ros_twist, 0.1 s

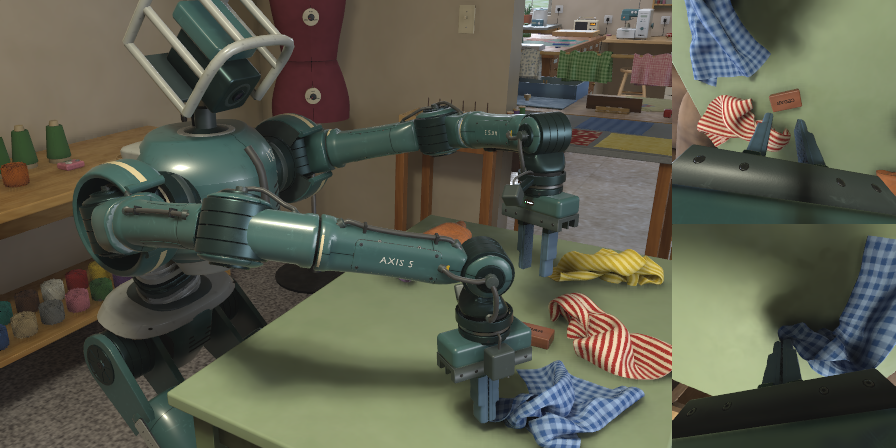R 614 -125 830, 6 5 -100, 60 79 7, 1. L 594 129 938, 4 -2 -100, -91 41 -4, 31. Base. Camera 844 -821 1362, -52 78 -35, 84 55 -2

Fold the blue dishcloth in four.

right_twist: {linear: {x: -0.008, y: -0.017, z: 0.069}, angular: {x: -0.05, y: -0.08, z: 0.55}}
right_gripper: {position: 0.000}
left_twist: {linear: {x: 0.000, y: 0.000, z: 0.000}, angular: {x: 0.00, y: 0.00, z: 0.00}}
left_gripper: {position: 0.031}
cmd_vel: {linear: {x: 0.000, y: 0.000}, angular: {z: 0.00}}
